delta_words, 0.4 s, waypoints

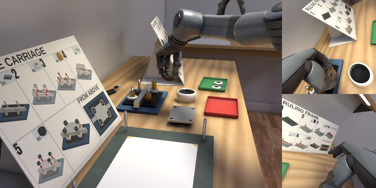R 411 101 1366, 0 100 0, -74 0 68, 96, tips 17 -13 122, 29 106 123, 6 107 125, -18 107 121. L 104 288 1008, 0 100 -1, 49 -1 -87, 29, tips 17 -25 123, 26 -70 124, 6 -71 124, -13 -42 57. Camera 395, 0 34 94, 100 0 0

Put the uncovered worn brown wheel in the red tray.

R right 0 tipaway 0 L right 100 down 3 near 50 ccw 28 close 15t501489498i500505499m500505498r500501500
